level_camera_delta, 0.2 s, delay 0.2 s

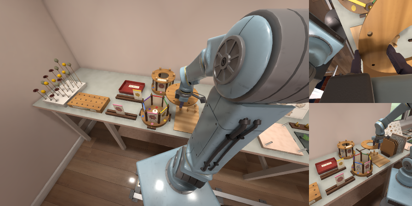R 148 456 386, -1 100 0, 23 0 97, 53. Base. Head -18 49. Camera 1457, 0 75 66, 100 0 0

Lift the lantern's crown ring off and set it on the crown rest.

R578507559500500499490 B500500500
